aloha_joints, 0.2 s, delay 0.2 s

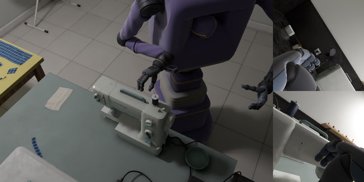R joints -25 22 -29 137 106 98 -86, 278 -340 957, 46 -48 -75, 22 -76 61, 50, tips 17 8 105, 26 73 107, 7 73 107. L joints 45 40 -75 89 27 25 125, 490 63 1014, -12 -98 17, -99 14 9, 83, tips 17 11 104, 26 -92 107, 7 -92 107. Torso joints 414. Camera 1028 -543 1897, -62 13 -78, 25 97 -4
[0.786, 0.706, -1.304, 1.556, 0.475, 0.433, 2.190, 1.00, 0.017, 0.011, 0.104, 0.026, -0.092, 0.107, 0.007, -0.092, 0.107, -0.429, 0.387, -0.507, 2.393, 1.845, 1.715, -1.507, 0.60, 0.017, 0.008, 0.105, 0.026, 0.073, 0.107, 0.007, 0.073, 0.107, 0.414]

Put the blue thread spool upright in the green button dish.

[0.786, 0.708, -1.303, 1.557, 0.475, 0.432, 2.190, 1.00, 0.017, 0.011, 0.104, 0.026, -0.092, 0.107, 0.007, -0.092, 0.107, -0.033, 0.022, -0.434, 2.434, 1.747, 1.872, -2.129, 0.60, 0.017, 0.008, 0.105, 0.026, 0.073, 0.107, 0.007, 0.073, 0.107, 0.413]
